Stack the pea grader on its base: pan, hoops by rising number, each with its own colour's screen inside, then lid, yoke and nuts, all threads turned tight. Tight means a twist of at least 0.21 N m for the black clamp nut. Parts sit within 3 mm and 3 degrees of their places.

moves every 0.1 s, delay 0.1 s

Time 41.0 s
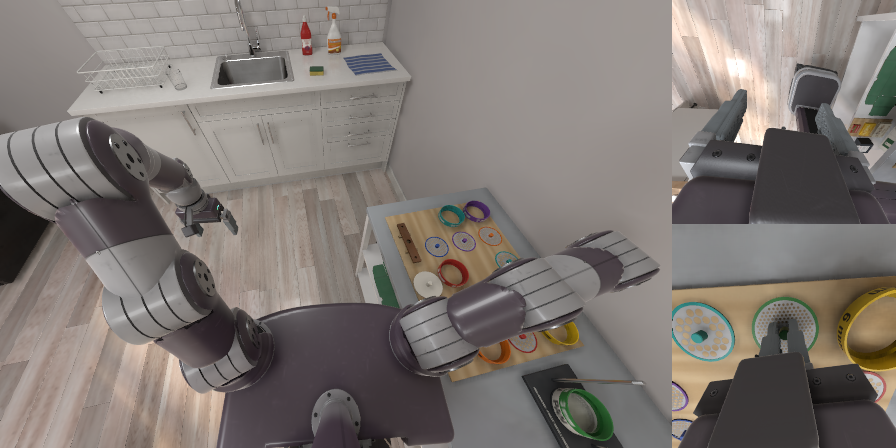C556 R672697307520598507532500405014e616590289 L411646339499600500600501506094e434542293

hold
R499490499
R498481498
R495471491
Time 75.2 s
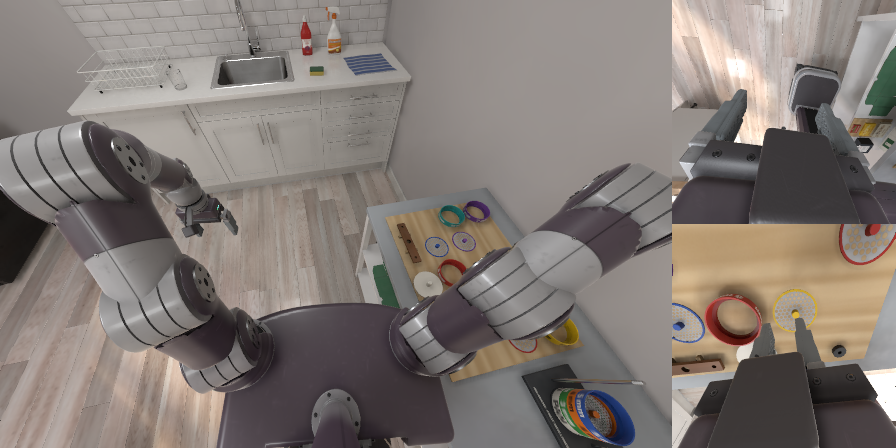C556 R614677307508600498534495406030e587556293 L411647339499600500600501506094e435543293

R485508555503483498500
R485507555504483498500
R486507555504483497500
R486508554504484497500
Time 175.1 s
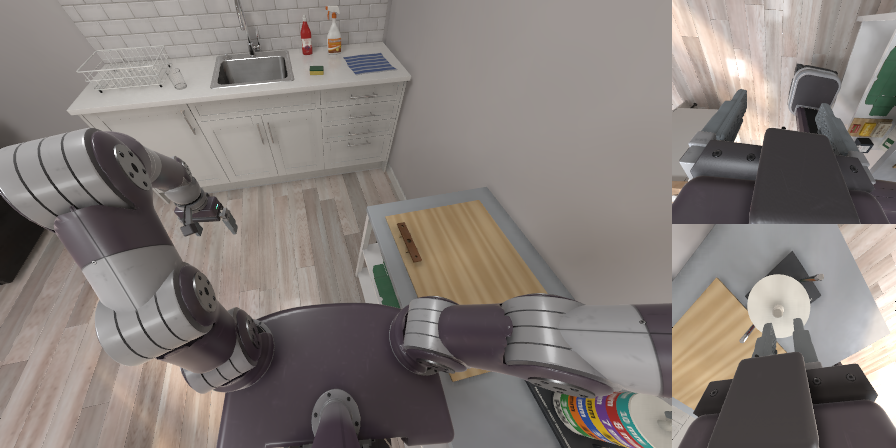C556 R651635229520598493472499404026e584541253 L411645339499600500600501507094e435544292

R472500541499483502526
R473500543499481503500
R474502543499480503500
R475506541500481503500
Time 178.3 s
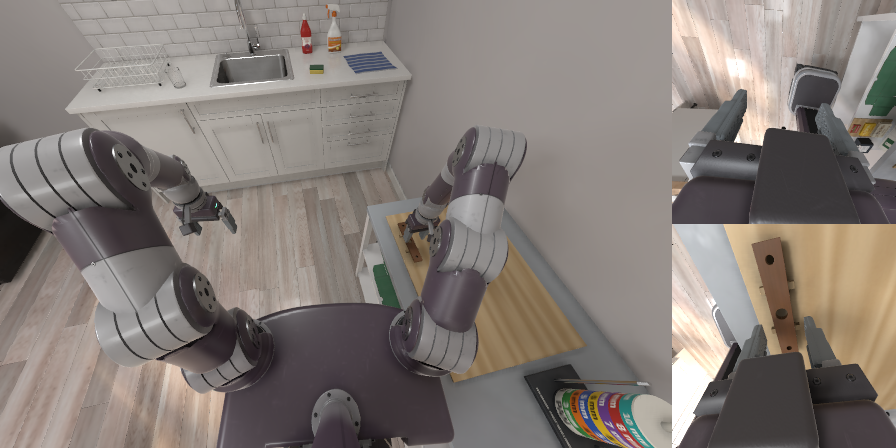C556 R575685355500600499598500519052e565566326 L411644339499600500600501506094e436543290

hold
R500499500
hold
R500503500
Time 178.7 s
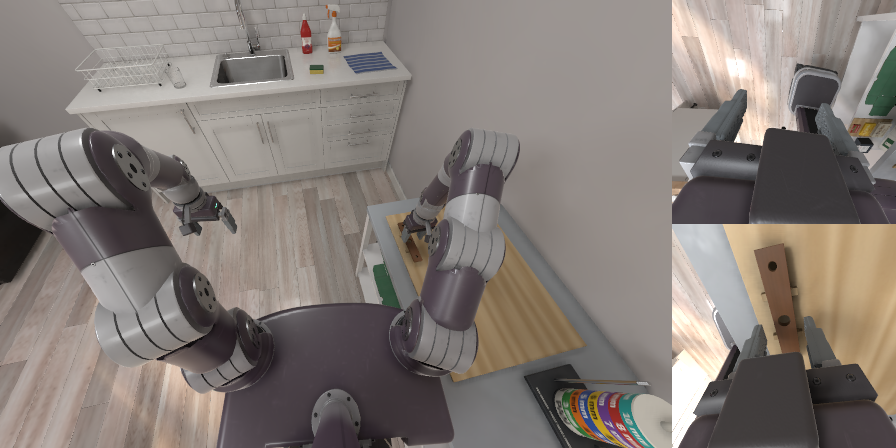C556 R574687356500600500598500519052e565567328 L411644339499600500600501507094e436543290

R500510500
R500514500
R500515500
R500512499
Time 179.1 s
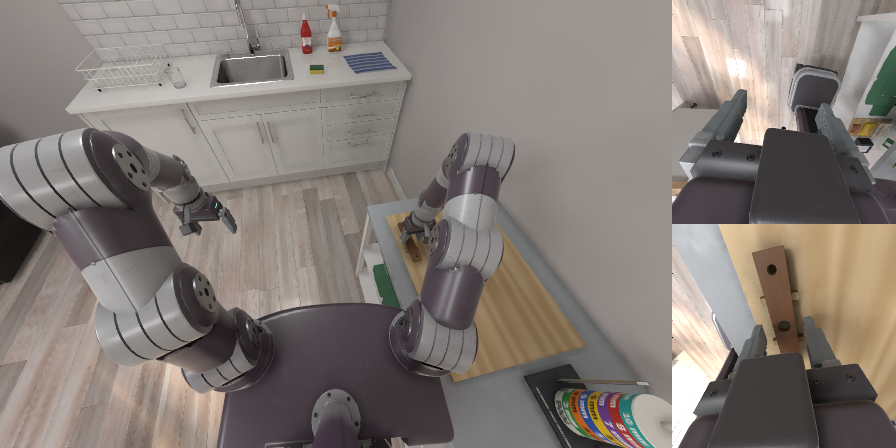C556 R574691356500600500598500519052e565570329 L411644339499600500600501507094e436543290

hold
R500500499
hold
R500499499500500500460
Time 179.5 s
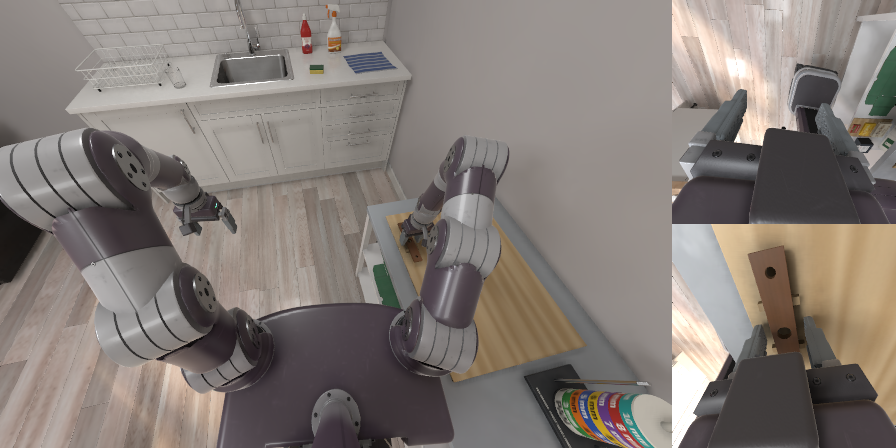C556 R574694356500600500598500519052e566573331 L411644339499600500600501507094e436543290

R500499499500500500460
R500499499500500500460
R500499499500500500490
R500499499500500500490
R500499499501500500490
hold
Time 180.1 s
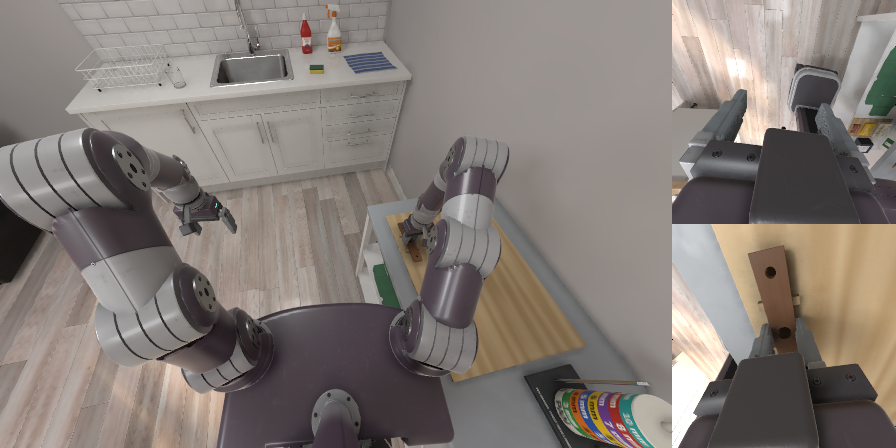C556 R574694356500600500598500519031e566573331 L411644339499600500600501507094e436543290

R500499499500500500500
hold
hold
hold
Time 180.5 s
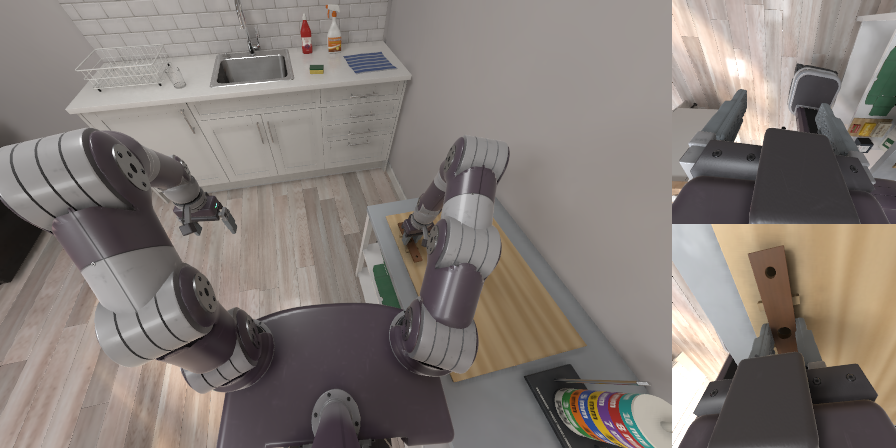C556 R574694356500600500598500519031e566573331 L411644339499600500600501507094e436543290

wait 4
R501498499 L500498499
R501494498e500495500 L500494499e500495501
R500488499e500489501 L500489499e500489501
R500483499e499484501 L500484499e500484501
R500479499e499480500 L500479499e500480500
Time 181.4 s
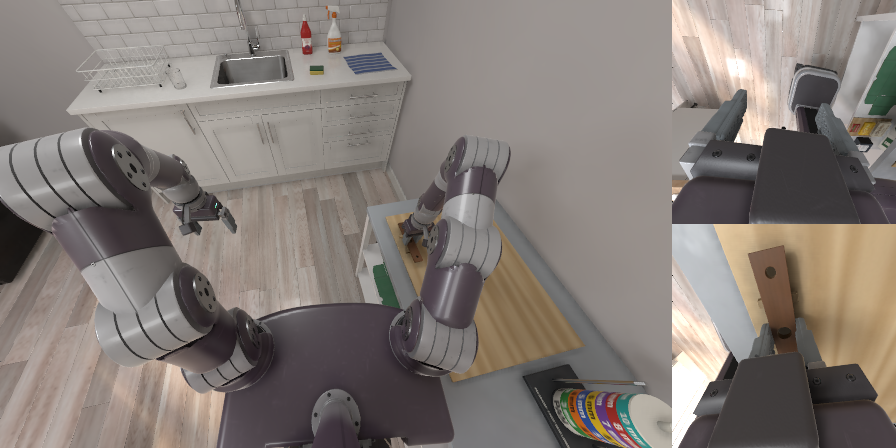C556 R574694356500600500598500519031e566572330 L411644339499600500600501507094e436542290

R500475499e499477499 L500474498e501478499
R500473499e499475499 L500473498e501477498
R500474499e499476499 L500475499e500478500
R500477499e499478500 L500477499e500479501
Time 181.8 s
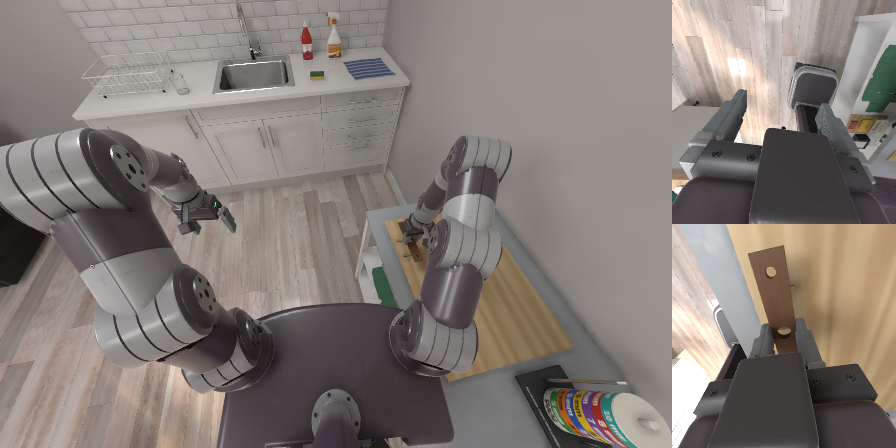C556 R574692356500600500598500519031e566572330 L411643338499600500600501507094e436543289

R499478499e499479500 L500478499e500479501
R499480499e499481501 L500480499e499480501
R500479499e500480501 L500479499e500480501
R500478499e500479501 L500478499e500479501
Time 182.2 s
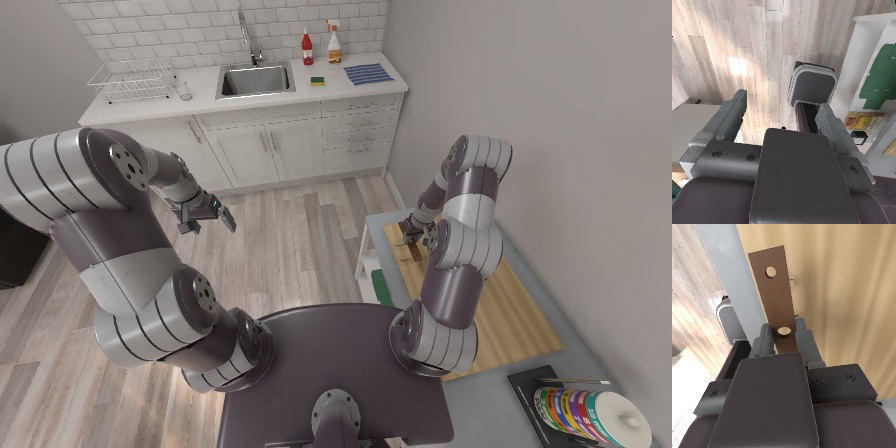C556 R574692356500600500598500519031e566570330 L411643339499600500600501507094e436542289

R500477499e500479500 L500478499e500478501
R500478499e500479500 L500478499e500479501
R500478499e500480500 L500478499e500480501
R500479499e500480500 L500478499e500480501
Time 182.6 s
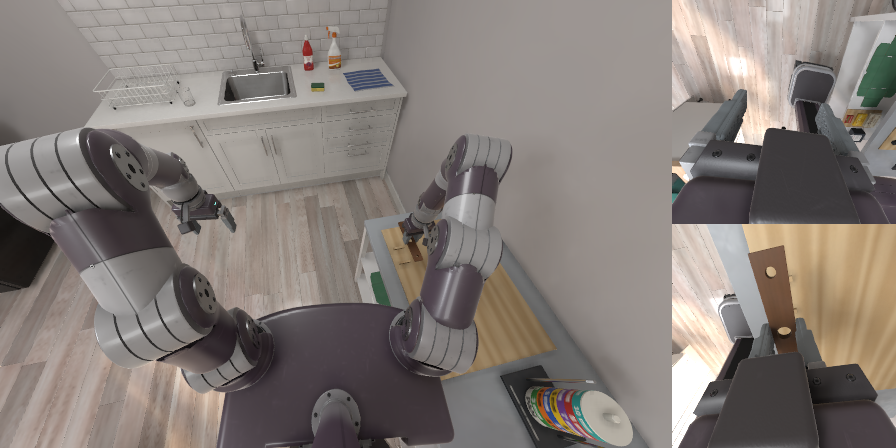C556 R574692356500600500598500519031e566571330 L411643339499600500600501507094e436543289

R500480499e500481501 L500480499e499480501
R500479499e500480501 L500480499e499480501
R500478499e500479500 L500478499e500479501
R500479499e500480500 L500479498e500480501
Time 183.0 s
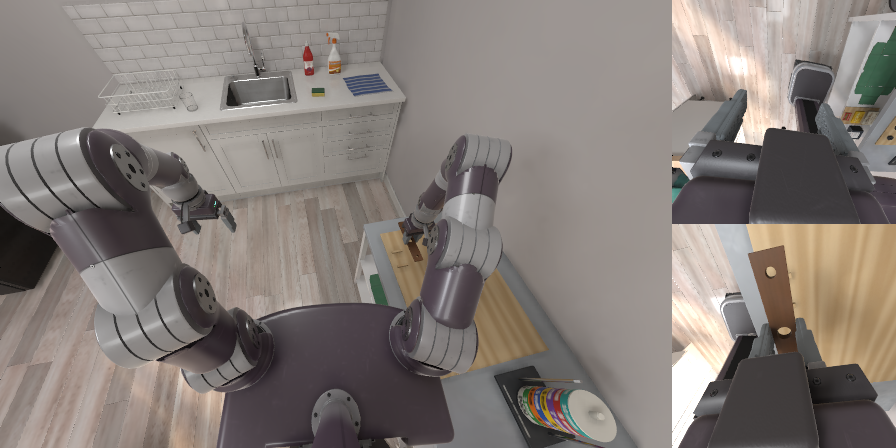C556 R574692356500600500598500519031e566571330 L411643339499600500600501507094e436543289

R500479499e500480501 L500480498e499480501
R500482499e500482502 L500483499e499481503
R500487499e500487503 L500487499e498484504
R500493499e500493502 L500493498e499491502
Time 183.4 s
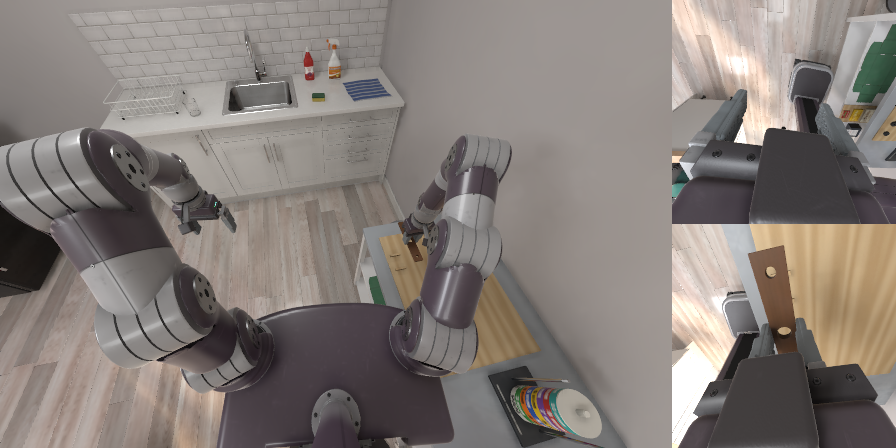C556 R574693356500600500598500519031e566572330 L411643339499600500600501507094e436543290

hold
hold
R505497492 L500498499
R510496484
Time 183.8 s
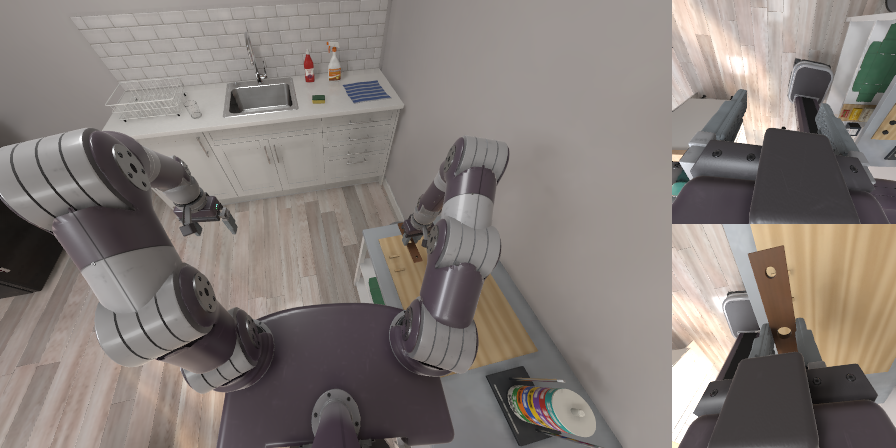C556 R574694356500600500598500519031e566573330 L411645338499600500600501507094e436543290

R518495473
R525495462
R529494456499500500500
R530493454498500500500
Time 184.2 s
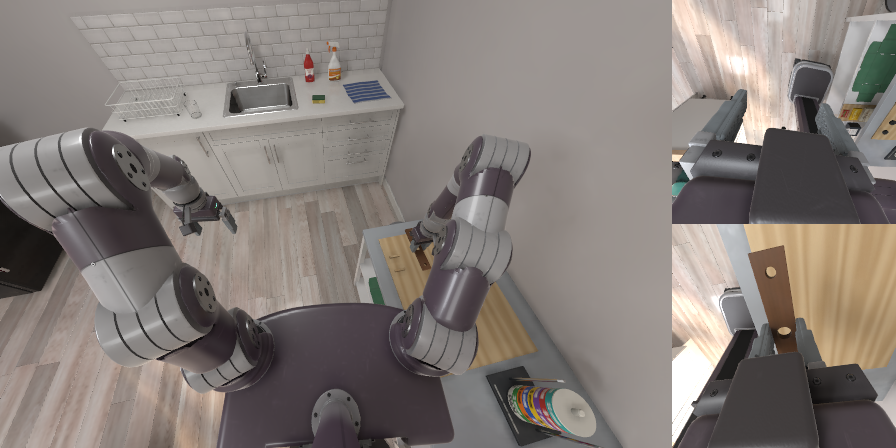C556 R581693345500600501598500519031e573570326 L411644339500600500600500507094e436543290

R529493454497500501500
R530493453
R530494454498500501500
R530494453
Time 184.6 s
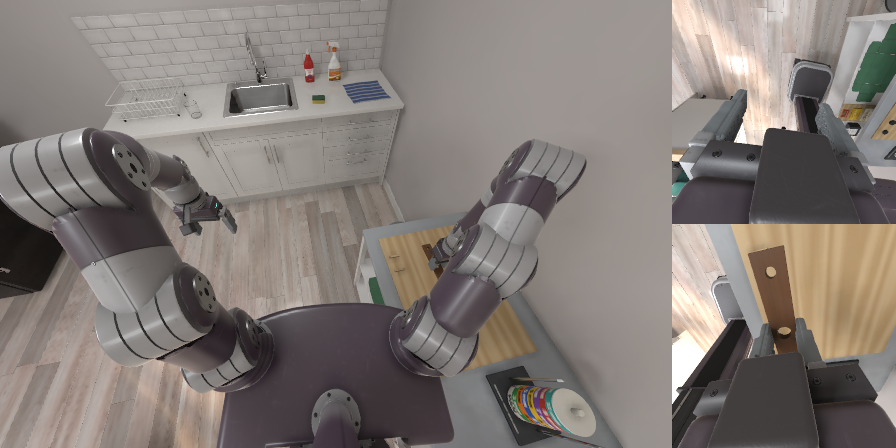C556 R594690326498600499598502520031e585566315 L411644339500600500600500507094e436543290

R530494453499501501500
R530494454
R530494454500500500500
R530494454501500499500
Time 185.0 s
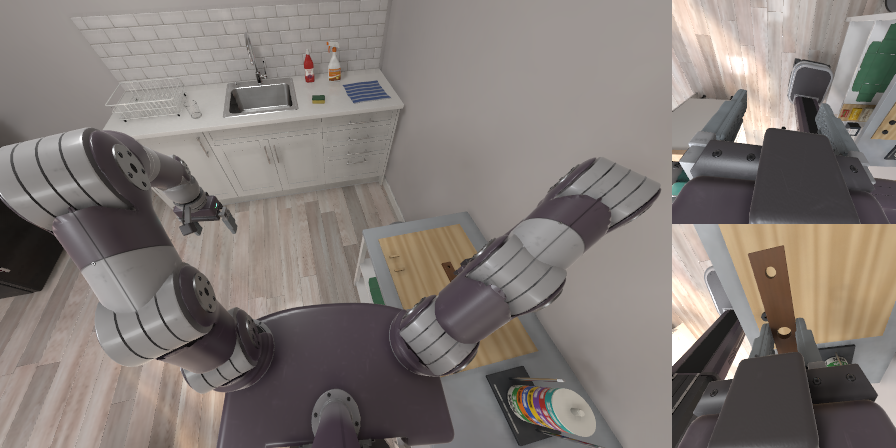C556 R606688307496600498598504519031e597563301 L411644339500600500600500507094e436543291

R530495454
R530495454500500498500
R531495454500500497500
R531495454
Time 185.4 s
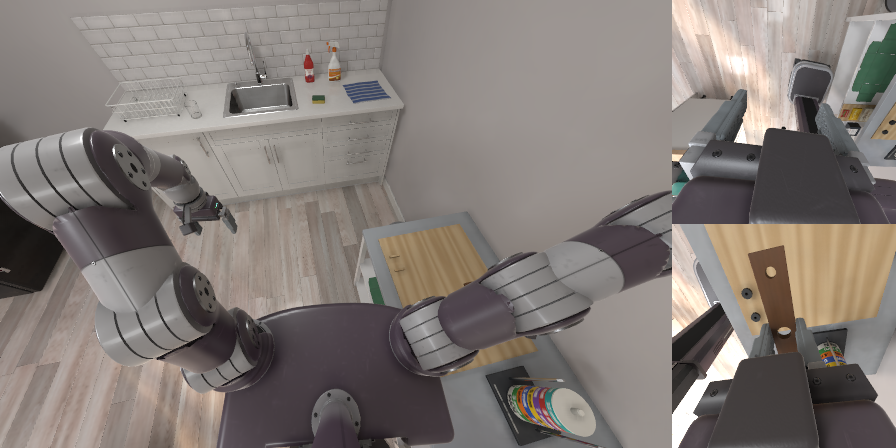C556 R620686286498600500598502519031e605562280 L411644339499600500600501507094e436544291

R531495453500500498500
R531494453
R530494454
R530494454
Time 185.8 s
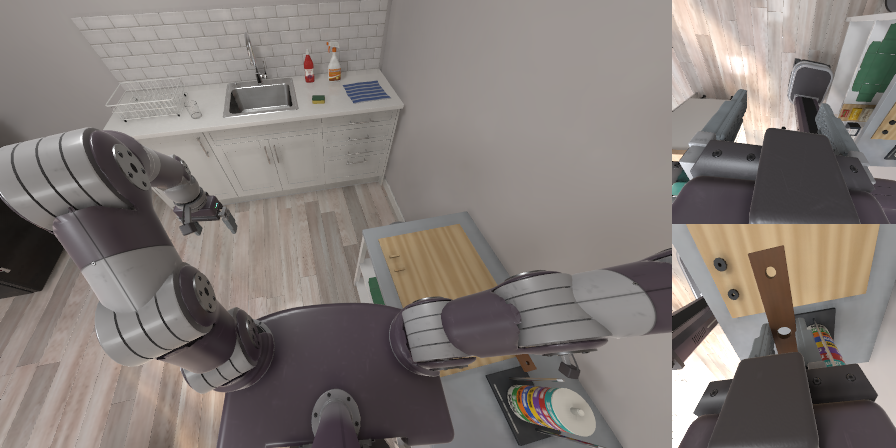C556 R631685269500600501598500519031e608562268 L411644339499600500600501507094e436544291

R530495454
R530495454
R530495454
R530496455
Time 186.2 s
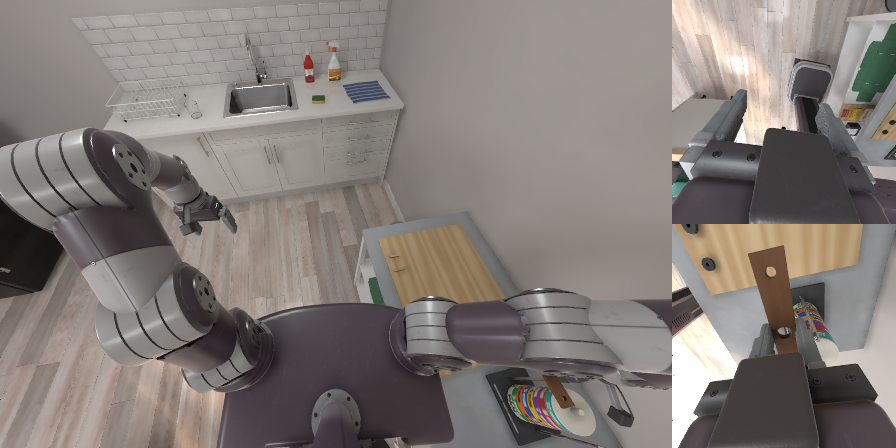C556 R644683249500600501598500519031e610566255 L411644339499600500600501507094e435544291

R529498457
R526499460
R518502471
R511504483
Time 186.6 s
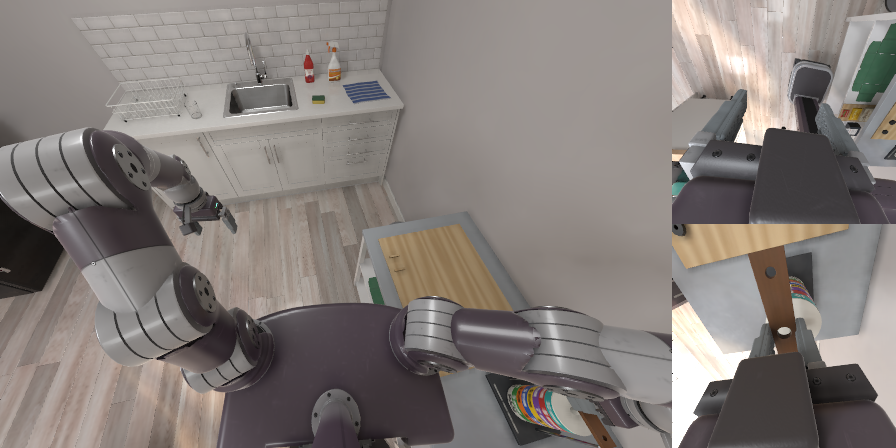C556 R656682231499600501598501519031e613573245 L411644339499600500600501507094e435544291

R505503493
hold
hold
hold
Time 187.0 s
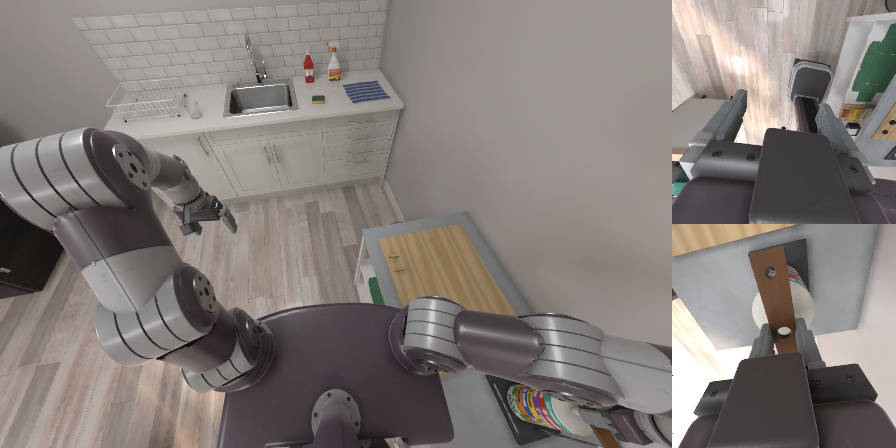C556 R659684227500600500598500519031e614576242 L411644339499600500600501507094e435544291

hold
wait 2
R498498501
hold
hold
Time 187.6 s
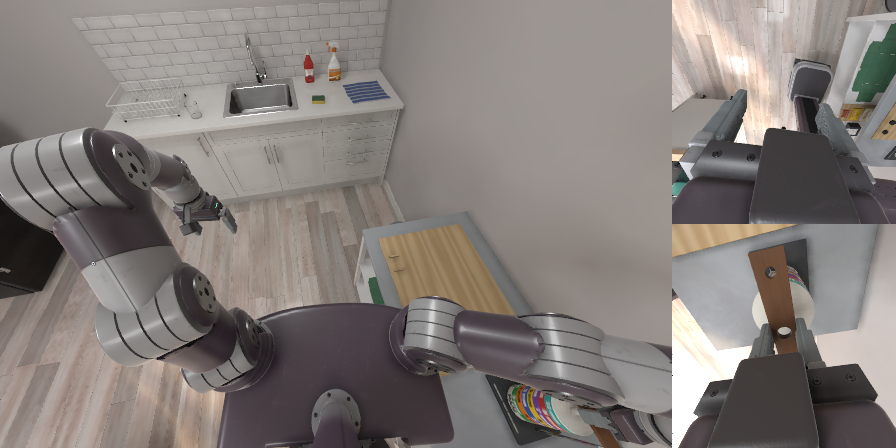C556 R659684227500600500598500519031e614576243 L411644339499600500600501507094e435543291

hold
R500501500
R500503500
R500504500
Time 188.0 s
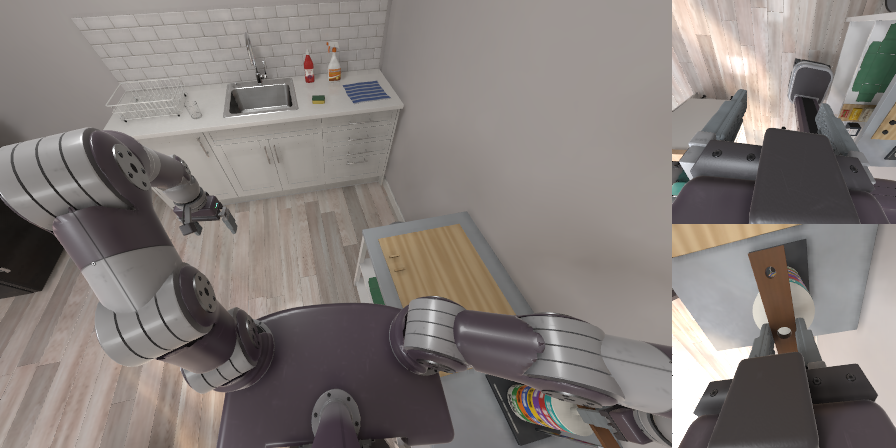C556 R659684227500600500598500519031e615577243 L411644339499600500600501507094e435543291

R499506500
R498508500
R498509500
R499506500
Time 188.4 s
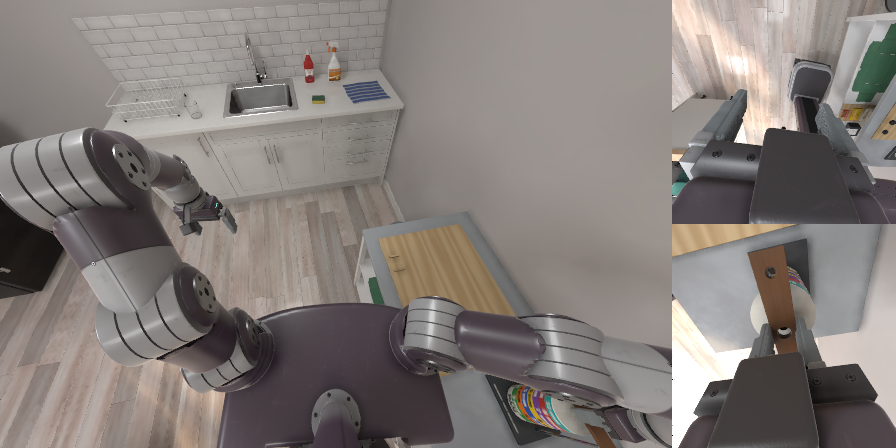C556 R659687227500600500598500519031e615579242 L411644339499600500600501507094e435543291

hold
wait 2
R499500501
R499501501
R499503500
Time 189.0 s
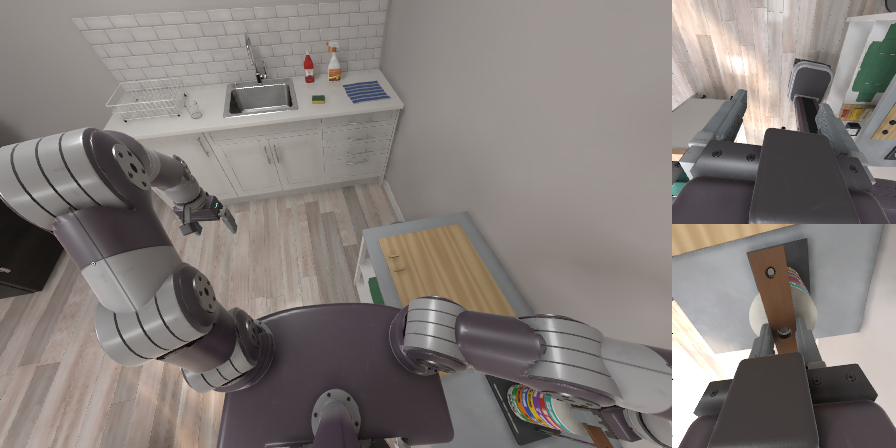C556 R659689227500600500598500519031e616580242 L411644339499600500600501507094e435543291

R499505500
R499506500
R498505500
R498506500
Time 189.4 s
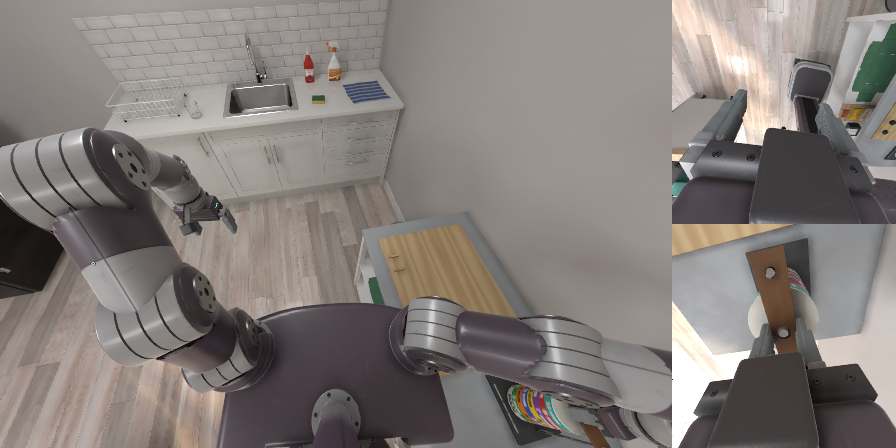C556 R660691227500600500598500519031e617582242 L411644339499600500600501507094e435543291

R498506501
R499503501
hold
hold
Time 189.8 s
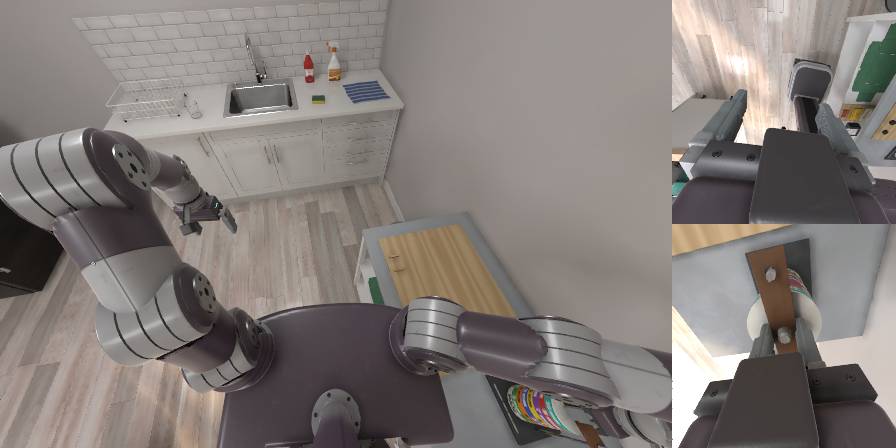C556 R659694227500600500598500519031e617584242 L411644339499600500600501507094e435543291

hold
R499499500500500500513
hold
hold
hold
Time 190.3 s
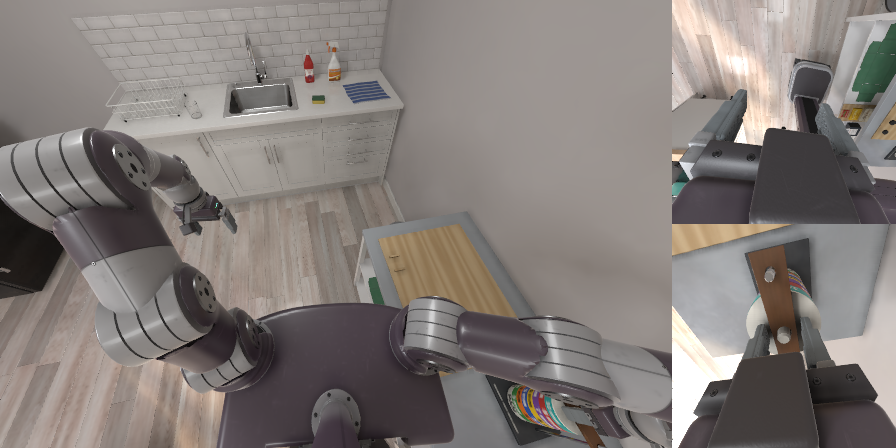C556 R660694227500600500598500519044e617584242 L411644339499600500600501507094e435543291

R498491500
R499478500
R495472502500501499500
R488476506500502500500
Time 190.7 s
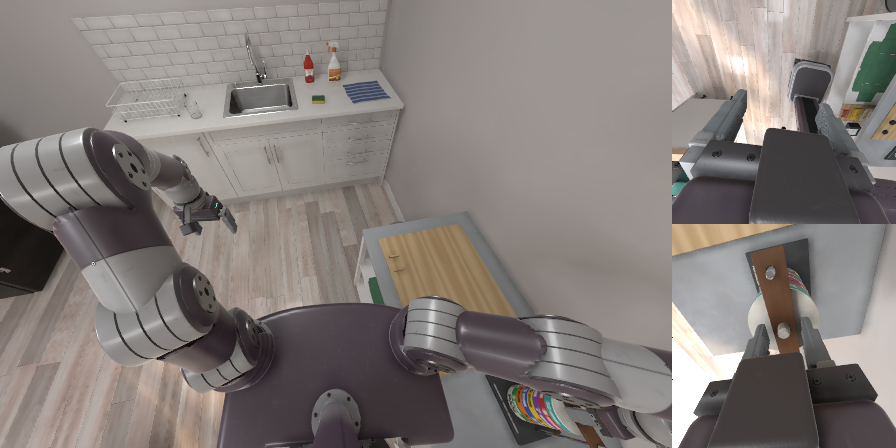C556 R659690227500600500598500519044e616581242 L411644339499600500600501507094e435544291

R477486512500505500500
R466497518500511500500
R459507522500515501500
R457516523500517501500
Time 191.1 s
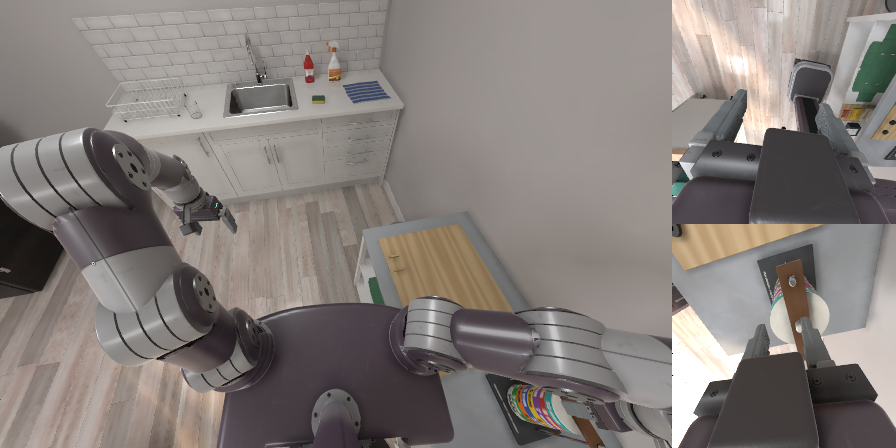C556 R651684232501600500600499510044e612571245 L411644339499600500600501507094e436543291

R458524522500519500508
R460529521501519500500
R462531520501518500500
R462533519500519501500
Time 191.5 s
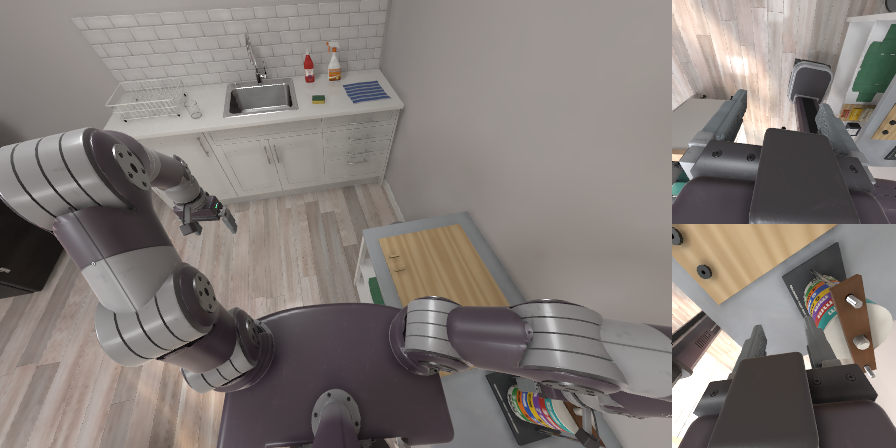C556 R631695243501600500598499479052e612573249 L411644339499600500600501507094e436543291

R464533519500519501500
R463533520500519500500
R463532519500518500500e514532510 Le500501500
R463532519500518500500
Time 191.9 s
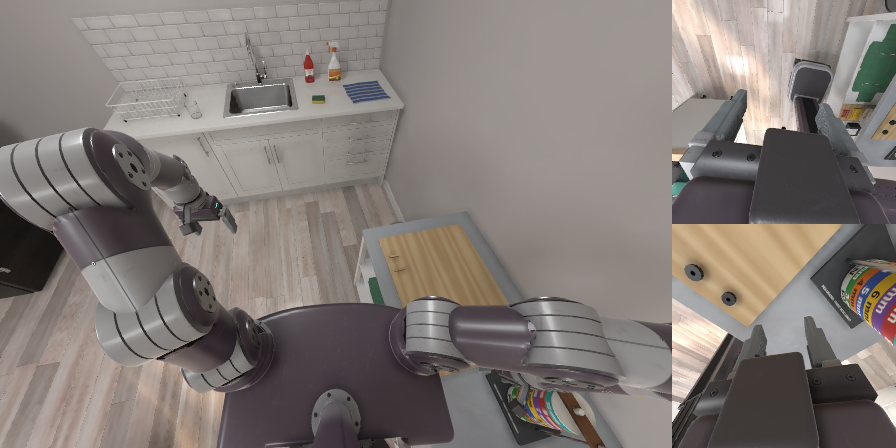C556 R618708250500600500590500456052e616582251 L411644339499600500600501507094e436543291

R464533519500518500500
R464533519501518499500
R466532518501517499500
R469532516500513500500
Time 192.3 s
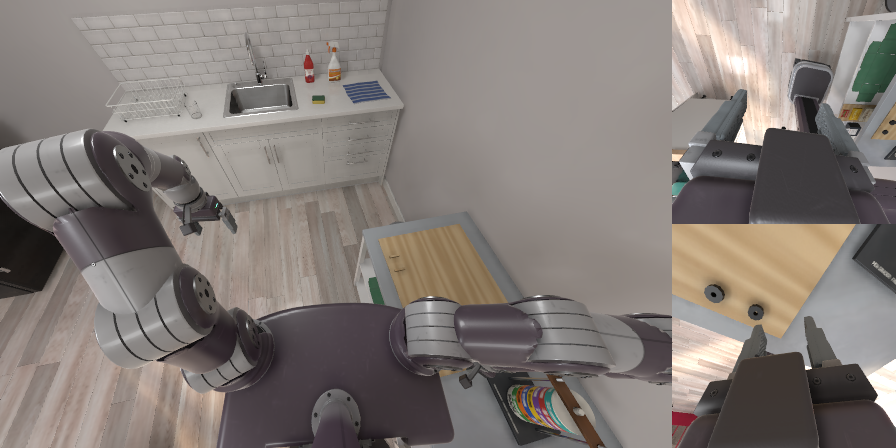C556 R601725260500600500572500431052e621604260 L411644339499600500600501507094e436544291

R477528512500508500500
R485522507
R492514503501501500500
hold
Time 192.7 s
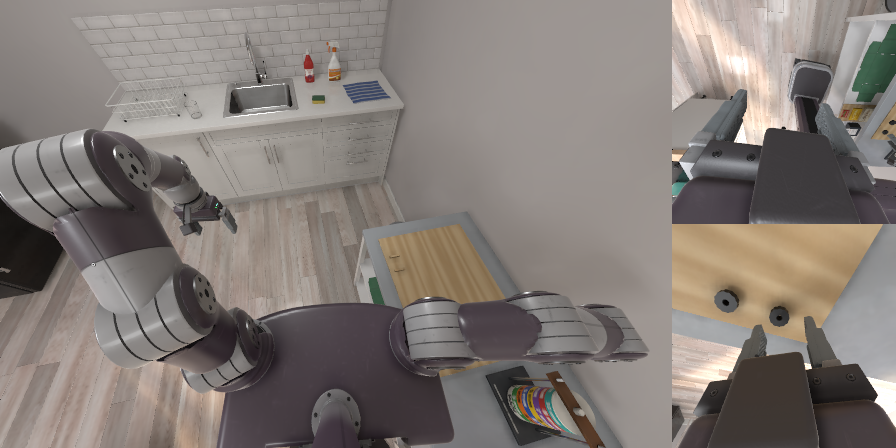C556 R593735264500600500565500424052e621615265 L411644339499600500600501507094e436544291

hold
hold
hold
R499504501
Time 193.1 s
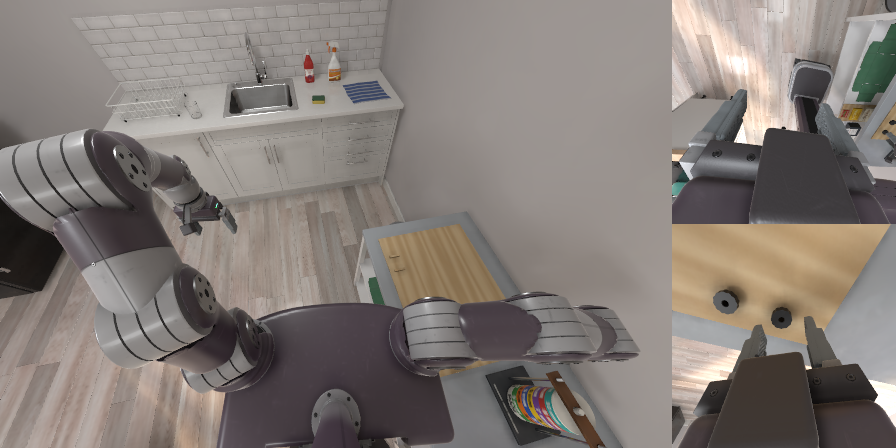C556 R593737264500600500564500424052e621617265 L411644339499600500600501507094e436544291

R499509502
R499515502
R500518502
R499515501
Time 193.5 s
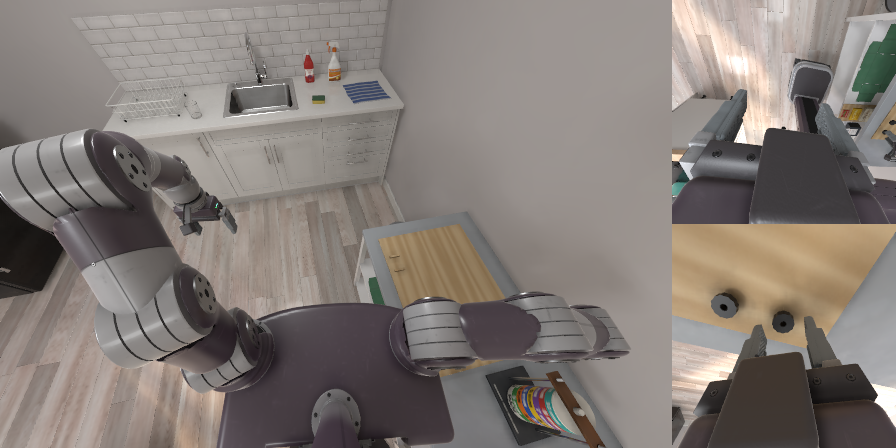C556 R592742265500600500564500424052e620623266 L411644339499600500600501507094e436544291

R499511500
hold
hold
hold
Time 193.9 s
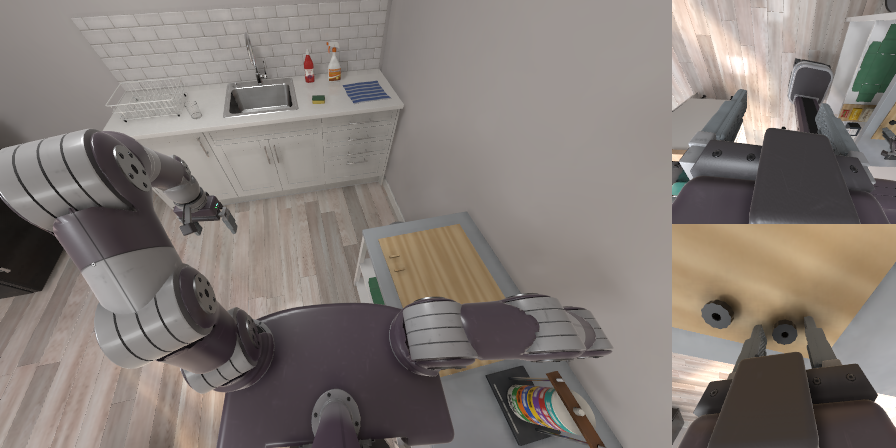C556 R592746265500600500564500424052e619626266 L411644339499600500600501507094e436544291

R499500500500500500460
R500500500500500500460
R500499500500500500460
R500499499500500500490
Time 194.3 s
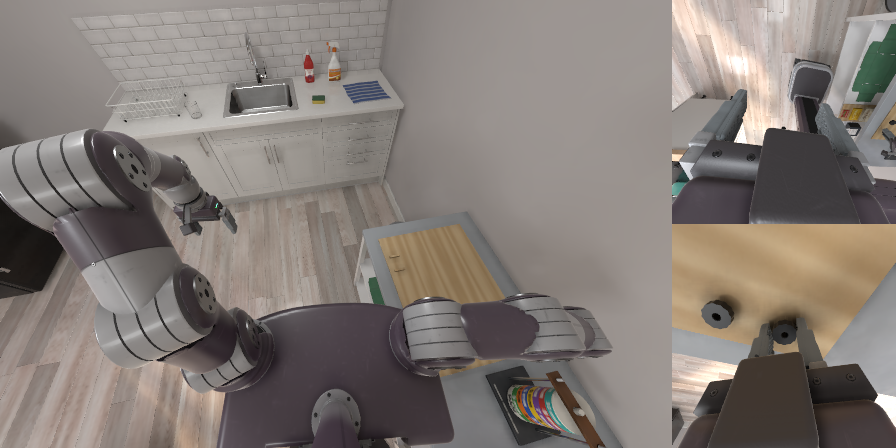C556 R592746265500600500564500424031e620626266 L411644339499600500600501507094e436544291

R499499499500500500490
R499499500500500500490
hold
hold
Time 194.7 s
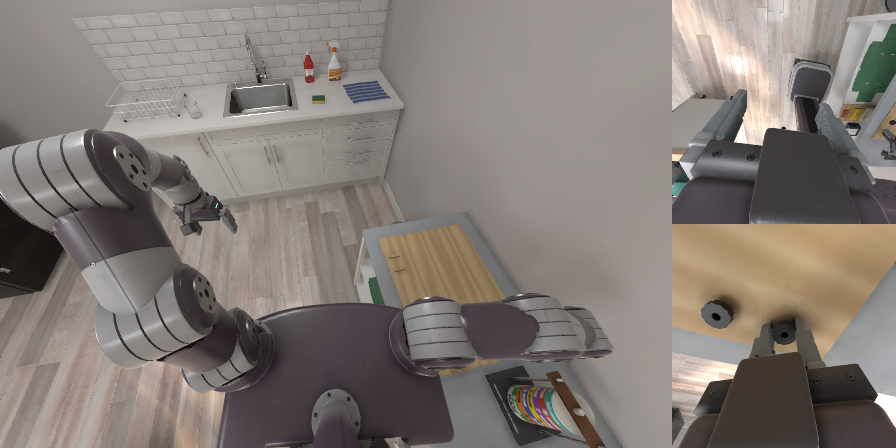C556 R592746265500600500564500424031e620626266 L411644339499600500600501507094e436544291

hold
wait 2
R500492499
R500483499
R504470498
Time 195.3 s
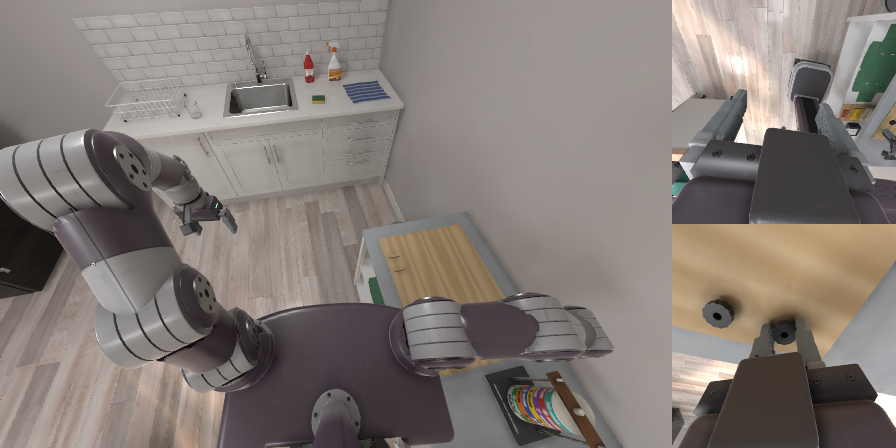C556 R592745265500600500564500424031e620624266 L411644339499600500600501507094e436544291

R510459497500502500500
R517455494500505500500
R524455492500507500500
R529457490500508500500
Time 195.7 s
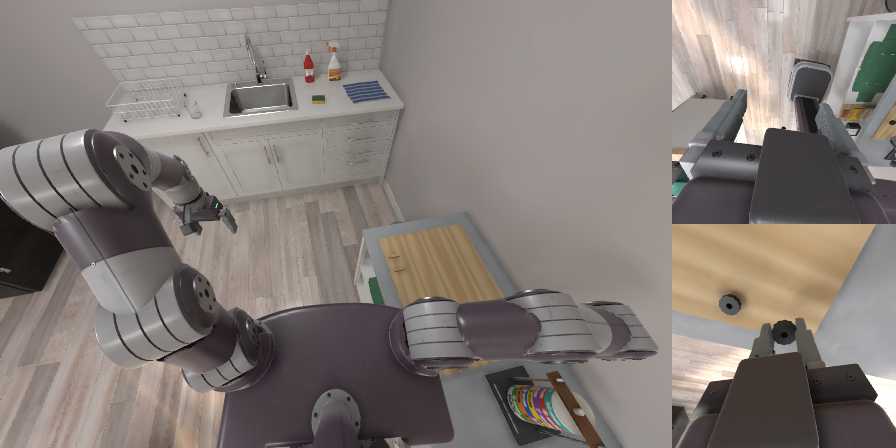C556 R598727263500600500561500421031e621602263 L411644339499600500600501507094e436544291

R532459489500509501500
R533460489500510501500
R533459489500510500500
R533459489500510500500
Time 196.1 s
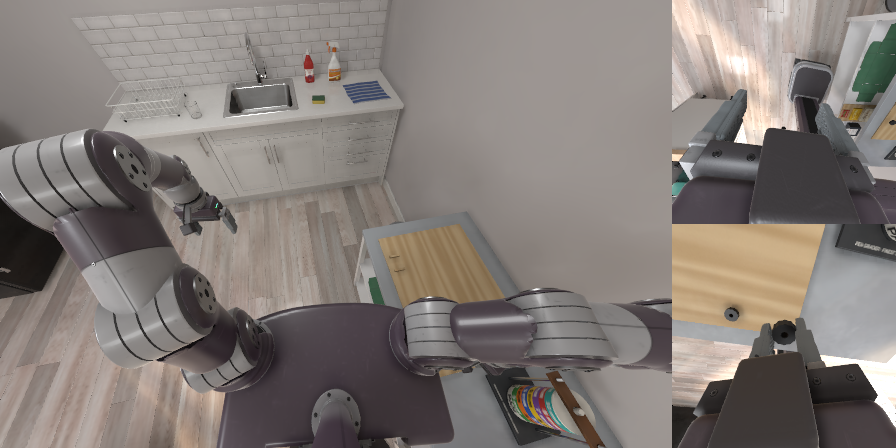C556 R611709259500600500550500413031e616581259 L411644339499600500600501507094e436544291

R533459489500510500500
R533460489500509500500
R533460490500509500500
R535461489500510500500
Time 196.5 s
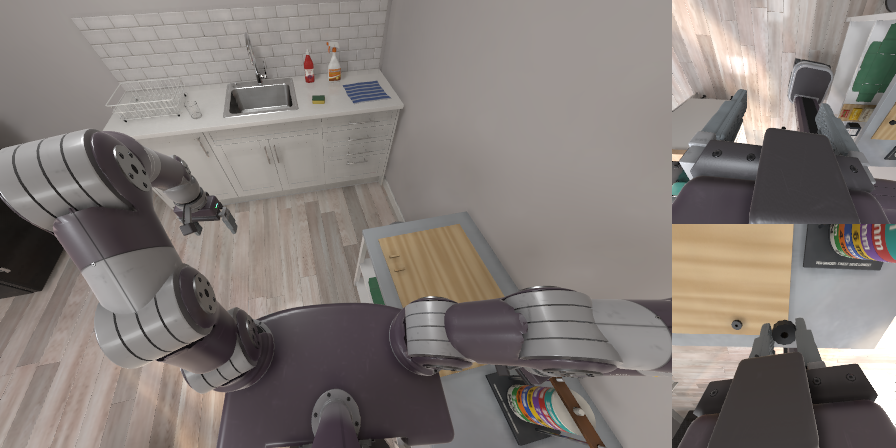C556 R623694255501600500539500408031e611569257 L411644339499600500600501507094e436544291

R536463488500510500500
R539467487500509500500
R541472486500509500500
R541484486500507500500
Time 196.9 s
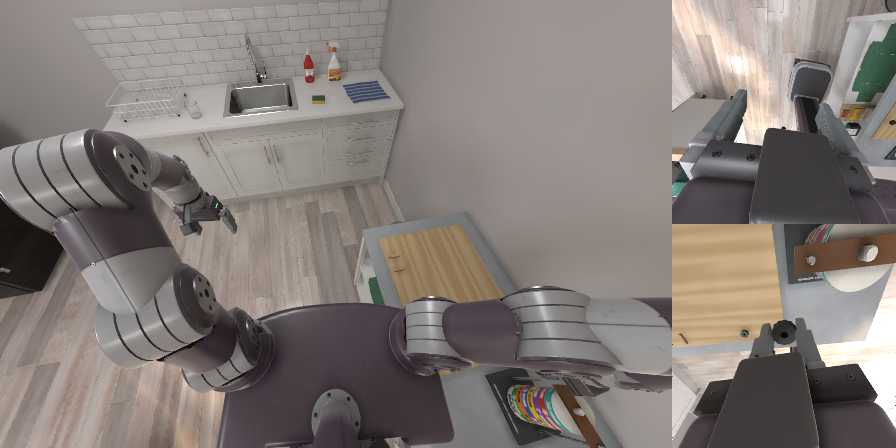C556 R639679250500600500525500403031e606561256 L411644339499600500600501507094e436544291

R538495487500504500500
R528502491
R516505495
R506503498
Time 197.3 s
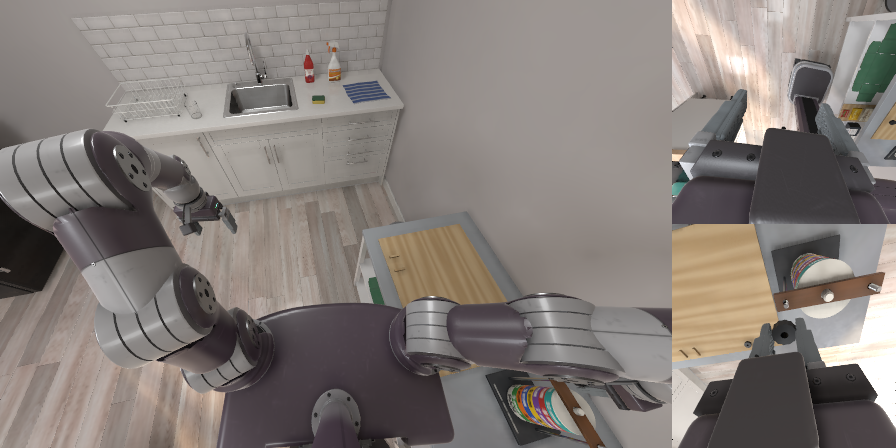C556 R654675245499600500518500402031e610566253 L411644339499600500600501507094e435544291

hold
R498499500
hold
R499502500
